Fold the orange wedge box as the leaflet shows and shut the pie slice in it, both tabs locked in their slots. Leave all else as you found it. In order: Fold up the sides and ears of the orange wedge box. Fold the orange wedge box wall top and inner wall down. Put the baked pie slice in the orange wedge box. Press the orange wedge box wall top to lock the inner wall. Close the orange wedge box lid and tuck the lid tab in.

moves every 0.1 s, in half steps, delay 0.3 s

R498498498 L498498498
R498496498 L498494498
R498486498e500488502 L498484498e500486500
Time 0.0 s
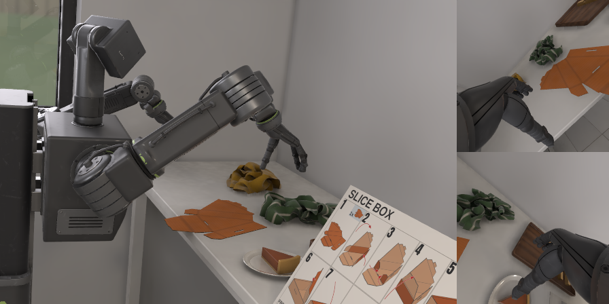C513 R539594631500600500596500529081t513490603i518589604m503590605r489590602l476588586e505541548 L464609711500600500404500471081t513510603i518411604m503410605r489410602l476412586e375598698

R498470496e500472502 L500470496e500470500
R498454496e500456502 L500454496e500456500
R498440496e500448502 L498440496e504446502
R498434496e500444502 L498434498e504444502
R498434498e500444502 L498434498e504440502
R498438498e500444502 L498438498e502442502
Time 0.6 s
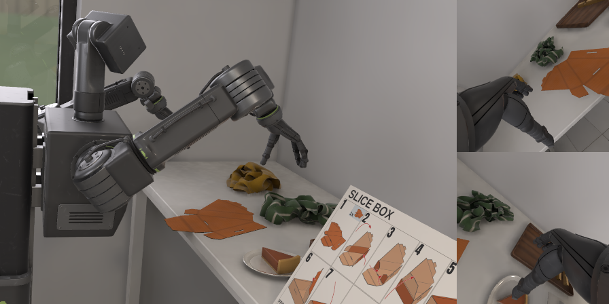C513 R539589631500600500596500529081t513490603i518589604m503590605r489590602l476588586e505535548 L464604711500600500404500471081t513510603i518411604m503410605r489410602l476412586e375592699

R498442498e500446502 L498442496e502444500
R498444498e500446502 L498444496e500444500
R498444498e500446502 L498444496e500446500
R498444496e500446502 L498442498e500444500
R498446496e500446502 L498444498e500446500
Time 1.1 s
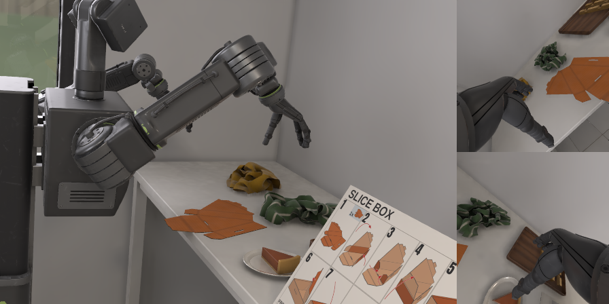C513 R539576631500600500596500529081t513490603i518589604m503590605r489590602l476588586e505523548 L464591711500600500404500471081t513510603i518411604m503410605r489410602l476412586e376581699

R498446496e500446502 L498446498e500446500
R500444498e500446502 L498444498e500446500
R500444498e500446502 L498444496e500446500
R498452498e502448502 L498450496e498446498
R498464496e504458502 L500464496e496454498
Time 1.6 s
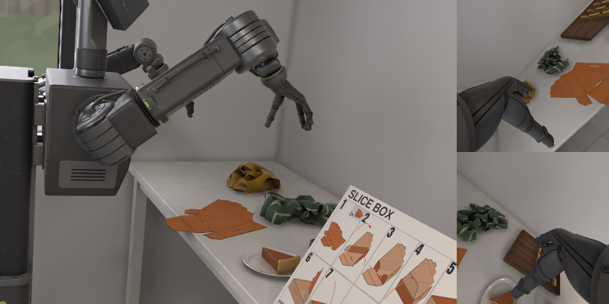C513 R539565631500600500596500529081t513490603i518589604m503590605r489590602l476588586e505512548 L464580711500600500404500471081t513510603i518411604m503410605r489410602l476412586e375569699

Re504474502
L498490498
hold
L498496498
hold
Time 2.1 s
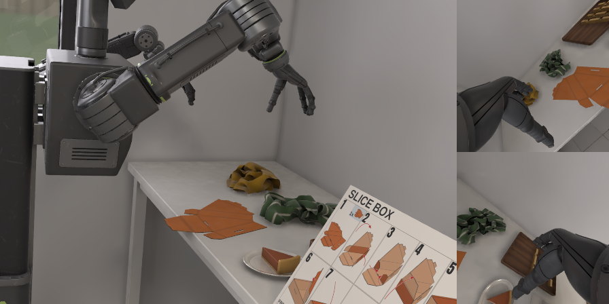C513 R539558631500600500596500529081t513490603i518589604m503590605r489590602l476588586e505504548 L464572711500600500404500471081t513510603i518411604m503410605r489410602l476412586e375562698

hold
B500501501
B498504510
B496511524
B493518540
B491525554
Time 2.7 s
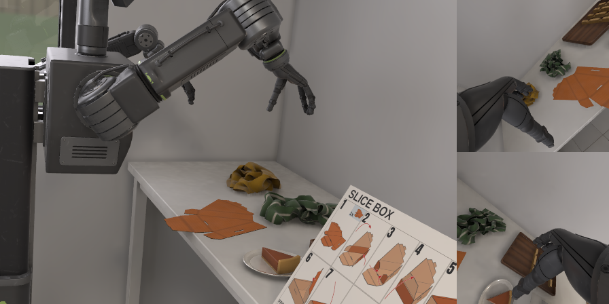C513 R539557632500600500595500530081t513490603i518589604m503590605r489590602l476588586e505504550 L463572712500600500405500470081t513510603i518411604m503410605r489410602l476412586e373561699

B488529564
B487532570
B487532572
B488530569
B489527561
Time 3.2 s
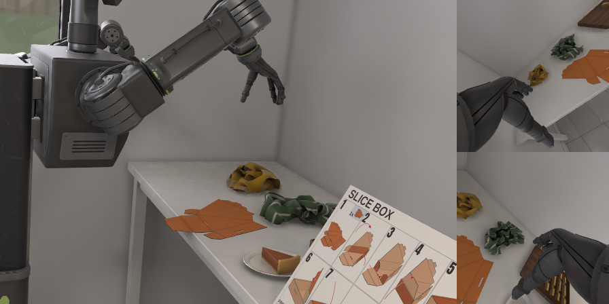C513 R516557667500600500587500548081t513490603i518589604m503590605r489590602l476588586e500504579 L425572730500600500412500452081t513510603i518411604m503410605r489410602l476412586e341561698

B491523550
B493517537
B496509521
hold
hold
